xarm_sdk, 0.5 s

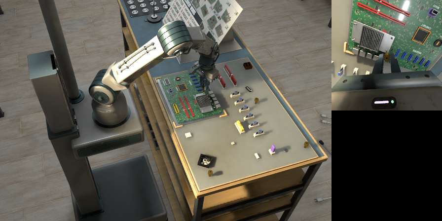R 514 44 91, 0 0 -100, -42 91 0, 16. Base. Camera -25 -1017 1257, 20 63 -75, 95 -32 -1
arm.set_servo_cartesian([514.0, 43.7, 90.7, -179.9, -0.1, -155.4])
arm.set_gripper_position(126)
base.move(0.0, 0.0, 0.0)

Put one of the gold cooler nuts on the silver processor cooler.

arm.set_servo_cartesian([514.7, 43.0, 82.9, -179.3, -0.6, -155.4])
arm.set_gripper_position(81)
base.move(0.2, 0.0, 0.0)
